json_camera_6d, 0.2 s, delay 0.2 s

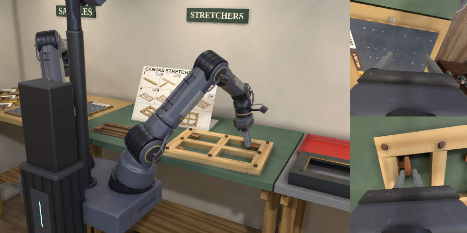R 309 114 1455, 18 96 21, -43 27 -86, 21. L -562 -136 1777, -2 95 30, -43 26 -86, 88. Base. Camera 560, 2 -95 -30
{"right": {"position": [0.309, 0.114, 1.455], "rotation": [0.886, -0.069, -0.458, -0.426, 0.268, -0.864], "gripper": 0.021}, "left": {"position": [-0.562, -0.136, 1.777], "rotation": [0.902, 0.145, -0.406, -0.431, 0.261, -0.864], "gripper": 0.088}, "base": [0.000, 0.000, 0.000]}

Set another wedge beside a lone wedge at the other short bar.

{"right": {"position": [0.325, 0.117, 1.449], "rotation": [0.880, -0.059, -0.471, -0.441, 0.264, -0.858], "gripper": 0.019}, "left": {"position": [-0.562, -0.137, 1.777], "rotation": [0.902, 0.145, -0.406, -0.431, 0.261, -0.864], "gripper": 0.088}, "base": [0.000, 0.000, 0.000]}
